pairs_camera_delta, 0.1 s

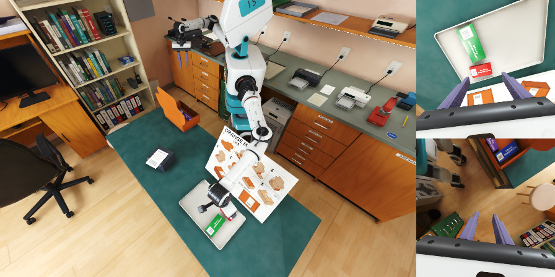R -184 -563 1336, 2 64 76, -100 2 1, 40. L 89 326 831, 21 50 84, -57 -64 52, 93. Base. Camera 920, -2 -64 -77

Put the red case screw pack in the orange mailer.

R: position x=+0 y=+0 z=+0 | L: position x=+5 y=+12 z=-7 rotation rx=-1.3 ry=-1.1 rz=-2.6
